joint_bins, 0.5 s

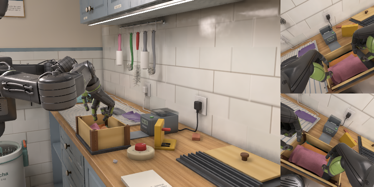R joints 84 76 -78 133 -108 74 -107, 397 -241 117, -12 25 -96, 98 -14 -16, 12, tips 15 28 124, 15 65 125, 6 44 74, -10 40 66, -21 39 59. L joints 87 10 -81 108 57 -85 94, 418 -112 133, -11 -24 -96, -99 15 8, 12, tips 15 -28 125, 15 -65 125, 6 -43 74, -10 -40 66, -22 -39 59. Torso joints 438. Base. Camera -85 -1236 406, 56 81 -17, 82 -57 -1

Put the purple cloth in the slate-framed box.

133 129 136 130 123 125 131 31 128 128 128 128 128 128 128 128 128 128 128 128 128 128 128 133 130 132 125 128 128 122 32 128 128 128 128 128 128 128 128 128 128 128 128 128 128 128 128 128 128 128
